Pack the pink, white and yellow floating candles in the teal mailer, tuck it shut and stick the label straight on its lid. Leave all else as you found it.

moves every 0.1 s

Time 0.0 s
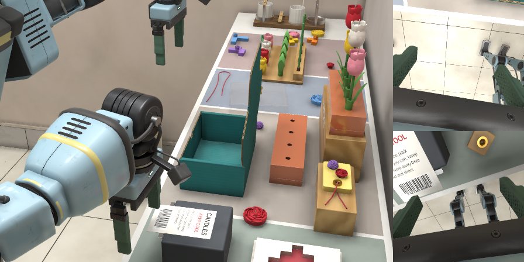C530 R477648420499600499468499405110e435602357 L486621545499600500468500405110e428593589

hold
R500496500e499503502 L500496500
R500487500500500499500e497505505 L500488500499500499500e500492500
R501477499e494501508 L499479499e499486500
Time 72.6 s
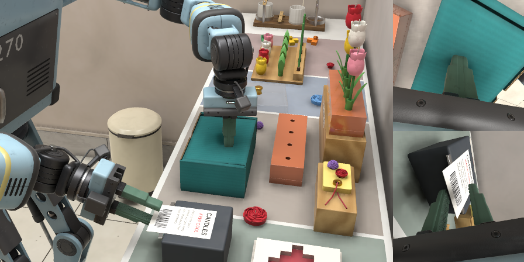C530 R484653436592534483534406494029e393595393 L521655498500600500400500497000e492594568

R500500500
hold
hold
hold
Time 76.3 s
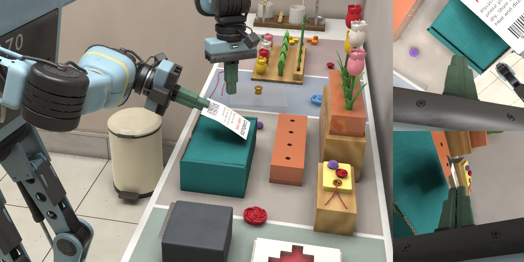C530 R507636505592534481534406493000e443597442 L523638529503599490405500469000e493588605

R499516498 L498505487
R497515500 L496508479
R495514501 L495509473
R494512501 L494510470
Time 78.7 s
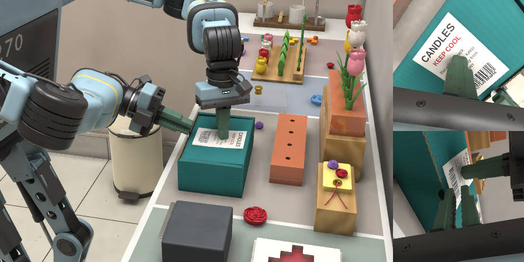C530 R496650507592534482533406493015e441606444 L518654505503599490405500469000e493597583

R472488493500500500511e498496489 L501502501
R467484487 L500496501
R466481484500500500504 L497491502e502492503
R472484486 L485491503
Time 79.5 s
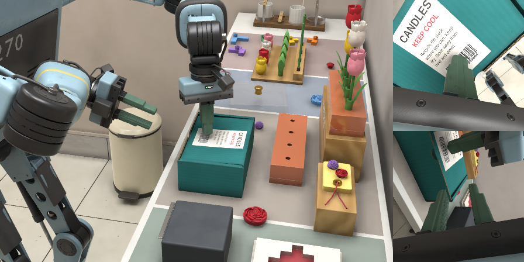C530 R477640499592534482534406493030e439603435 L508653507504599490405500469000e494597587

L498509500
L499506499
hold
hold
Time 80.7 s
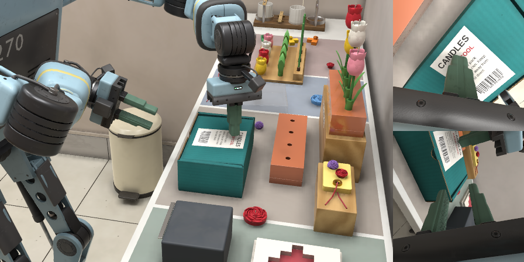C530 R478640499592534482534406493030e439603435 L525652504503599490405500469000e494595580

L508508498
L502509500
L500506501
hold
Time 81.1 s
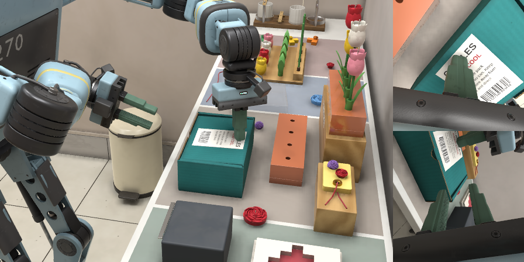C530 R477640499592534482534406493030e439603435 L527654503503599490405500469000e493596578

hold
L500495500e502493501
L499485502500500500510
L496472509500500500508
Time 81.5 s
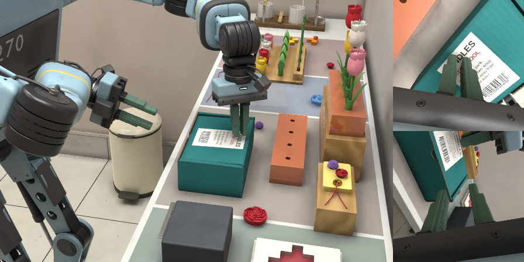C530 R478640499592534482534406493030e439604435 L527650504503599490405500469010e494594579

L491465519500500500508
L485466530
L481469538500500500511
L479471541
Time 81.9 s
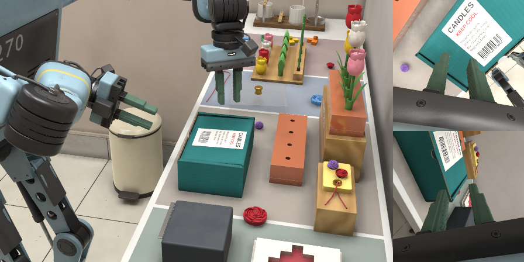C530 R477640499592534482534406493030e439603435 L520635517504599490405501469026e495588593

L480473539501500501504
L484479530
L490487520
L495494510
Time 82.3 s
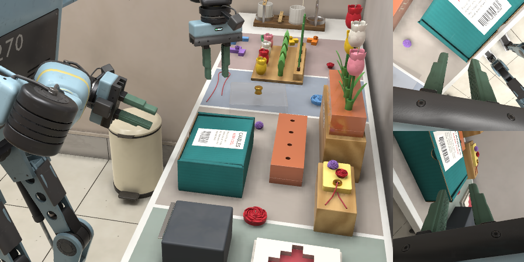C530 R477640499592534482534406493030e439603435 L514627528503599490405500469030e494585606

hold
hold
hold
hold
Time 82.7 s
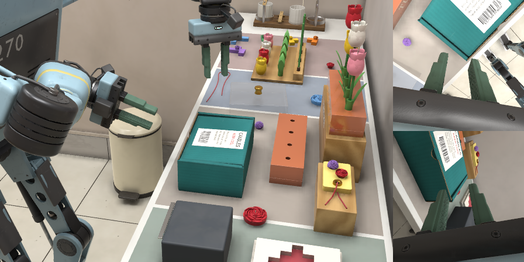C530 R477640499592534482534406493030e439603435 L514627528503599490405500469030e494585607

hold
hold
hold
hold
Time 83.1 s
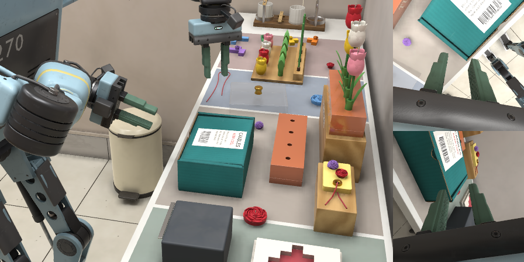C530 R477640499592534482534406493030e439603435 L514627528503599490405500469030e494585607

done
